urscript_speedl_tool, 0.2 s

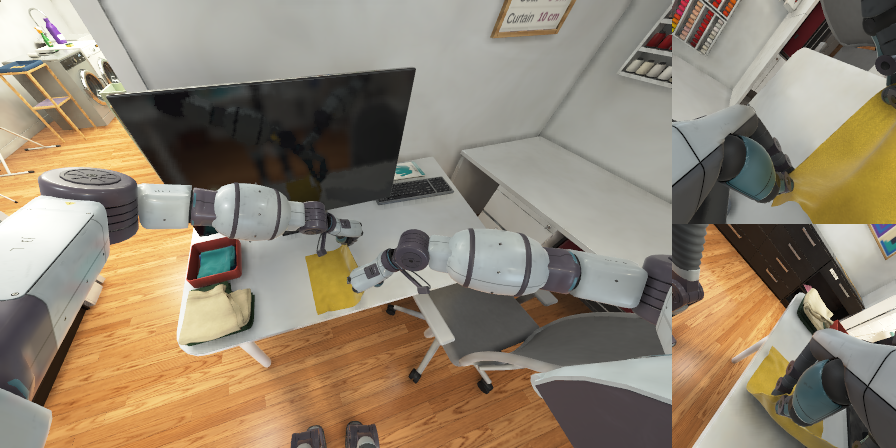R 86 693 350, -3 95 30, -96 6 -27, 0, tips 19 51 153, 32 64 155, 4 59 154. L 44 687 531, -1 96 30, -96 7 -27, 0, tips 20 -49 154, 29 -63 155, 8 -61 155. Base. Head -5 48. Camera 1073, 0 74 67, 100 0 0

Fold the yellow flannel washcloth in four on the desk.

speedl(in_tool([-0.002, 0.073, -0.009, 0.16, 0.02, -0.05]), a=5) # right
rq_move(255) # right
set_thumb([0.000, 0.000, 0.000]) # right
set_index([0.000, 0.000, 0.000]) # right
set_middle([0.000, 0.000, 0.000]) # right
speedl(in_tool([-0.003, 0.081, -0.008, 0.20, 0.02, -0.04]), a=5) # left
rq_move(255) # left
set_thumb([0.000, 0.000, 0.000]) # left
set_index([0.000, 0.000, 0.000]) # left
set_middle([0.000, 0.000, 0.000]) # left
set_base([0.000, 0.000, 0.00])
set_head([0.00, 0.00])
